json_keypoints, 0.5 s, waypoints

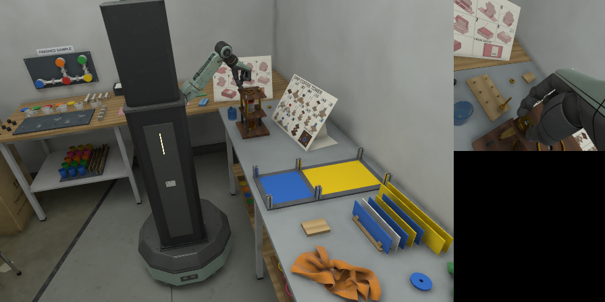R 216 -455 260, 0 0 -100, 51 -86 0, 0, tips 4 42 148, 35 67 150, 8 54 84, -14 51 75. Base. Camera -1389 -131 885, 83 -11 -54, -18 -98 -7
{"arm": {"points": [216.0, -454.8, 379.7, 210.9, -446.1, 259.8, 221.0, -463.3, 259.7], "thumb": [3.8, 41.7, 148.3], "index": [35.2, 66.9, 150.3], "middle": [8.0, 54.3, 84.0], "ring": [-13.6, 51.1, 75.1]}, "base": [0.0, 0.0, 0.000]}

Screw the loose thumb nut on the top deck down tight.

{"arm": {"points": [216.4, -454.9, 379.9, 211.3, -446.1, 259.9, 221.4, -463.4, 259.8], "thumb": [11.5, 46.2, 147.5], "index": [31.8, 63.3, 148.4], "middle": [8.0, 54.2, 83.1], "ring": [-13.5, 51.1, 75.2]}, "base": [0.1, 0.0, 0.000]}
